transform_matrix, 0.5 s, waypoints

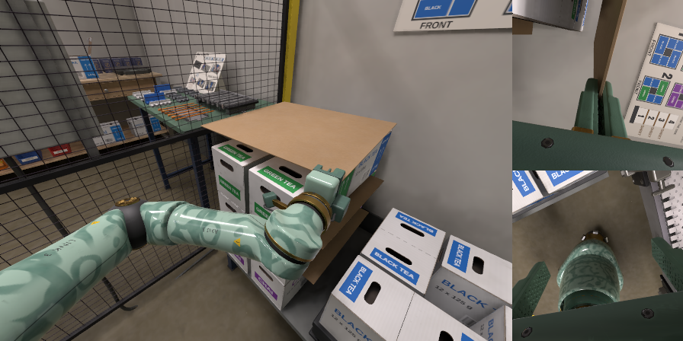R 272 -449 646, 0 1 -100, -65 -76 0, 110. L 628 -39 661, 93 -36 -1, 1 0 100, 3. Base. Head 17 33. Camera 258 27 894, 80 25 -55, 29 -96 0
right matrix: 0.760 -0.650 -0.002 0.272 -0.650 -0.760 0.005 -0.449 -0.005 -0.003 -1.000 0.646; gripper: 0.110
left matrix: 0.360 0.013 0.933 0.628 0.933 0.000 -0.360 -0.039 -0.005 1.000 -0.012 0.661; gripper: 0.003
base: 0.000 0.000 0.000
head: 0.298 0.580

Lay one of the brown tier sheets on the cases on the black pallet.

right matrix: 0.760 -0.650 -0.002 0.272 -0.650 -0.760 0.006 -0.449 -0.005 -0.003 -1.000 0.646
left matrix: 0.010 -0.005 1.000 0.558 1.000 0.002 -0.010 -0.057 -0.002 1.000 0.005 0.692; gripper: 0.000
head: 0.297 0.577
